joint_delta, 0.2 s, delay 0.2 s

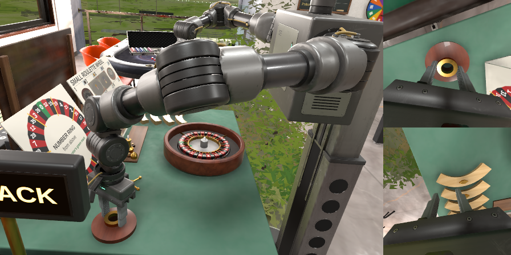R joints 101 56 -115 111 -73 0 -38, 458 -399 117, 0 0 -100, -2 100 0, 41. L joints 93 35 -124 80 -58 8 17, 573 354 34, 0 0 -100, 88 -48 0, 48. Torso joints 752. Base. Camera 387 861 557, 1 -89 -45, -100 -4 6

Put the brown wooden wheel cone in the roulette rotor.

R500501500501500500500500 L508503503508493501503489 B500500500
